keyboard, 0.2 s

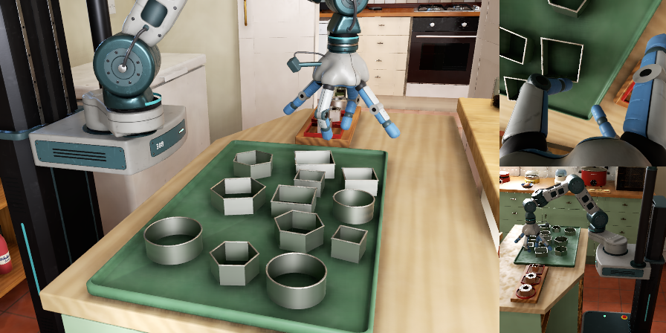R 175 295 928, -2 100 3, 63 -1 78, 55, tips 0 -37 157, 124 0 138, 0 37 157, -124 0 139. Base. Camera 383, -1 38 93, 100 3 0

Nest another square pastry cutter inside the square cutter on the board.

> a7 s54 q1 x1
